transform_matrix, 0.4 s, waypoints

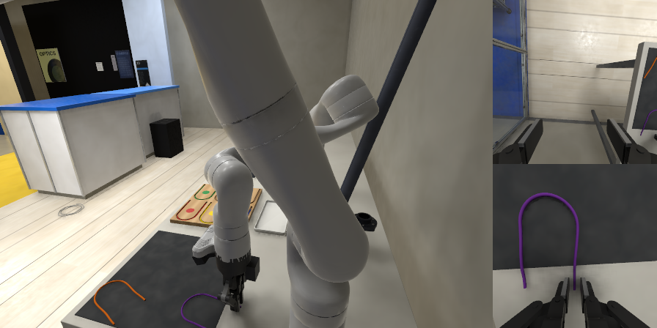R 229 247 27, 0 -1 -100, -13 -99 1, 16. L 446 606 228, 0 0 -100, 0 -100 0, 85. Camera 97 656 524, 21 -91 -36, -98 -21 -4
right matrix: 0.992 -0.128 0.001 0.229 -0.128 -0.992 -0.006 0.247 0.002 0.006 -1.000 0.027; gripper: 0.016
left matrix: 1.000 0.001 0.000 0.446 0.001 -1.000 0.000 0.606 0.000 0.000 -1.000 0.228; gripper: 0.085

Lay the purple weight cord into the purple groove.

right matrix: 0.992 -0.128 0.002 0.229 -0.128 -0.992 -0.002 0.247 0.002 0.002 -1.000 0.023; gripper: 0.008
